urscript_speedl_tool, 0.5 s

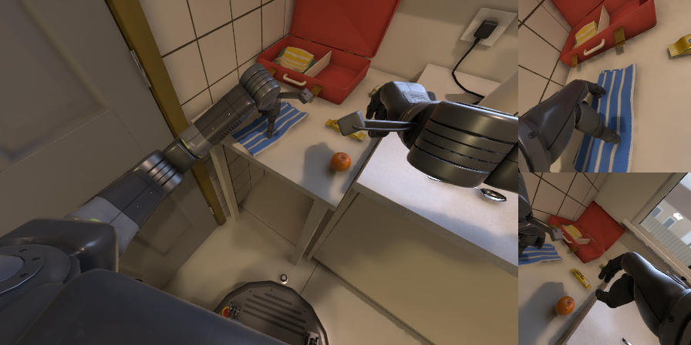R 222 298 325, 9 91 42, 20 -42 88, 20, tips 15 29 124, 23 64 125, 6 65 125, -10 40 66, -21 39 60. L 30 465 519, 0 100 1, -20 1 -98, 89, tips 14 5 125, 24 -100 126, 7 -99 125, -10 -40 66, -22 -39 59. Base. Head 19 50. Camera 1320, -2 82 57, 100 3 0

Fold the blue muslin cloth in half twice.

speedl(in_tool([0.000, 0.000, 0.000, 0.00, 0.00, 0.00]), a=5) # right
rq_move(201) # right
set_thumb([0.000, 0.000, 0.000]) # right
set_index([0.000, 0.000, 0.000]) # right
set_middle([0.000, 0.000, 0.000]) # right
set_ring([0.000, 0.000, 0.000]) # right
set_little([0.000, 0.000, 0.000]) # right
speedl(in_tool([0.000, 0.001, -0.002, 0.00, 0.01, -0.20]), a=5) # left
rq_move(3) # left
set_thumb([0.002, 0.005, -0.002]) # left
set_index([0.000, 0.000, 0.000]) # left
set_middle([0.000, 0.000, 0.000]) # left
set_ring([0.000, 0.000, 0.000]) # left
set_little([0.000, 0.000, 0.000]) # left
set_base([0.000, 0.000, 0.000])
set_head([0.00, 0.00])
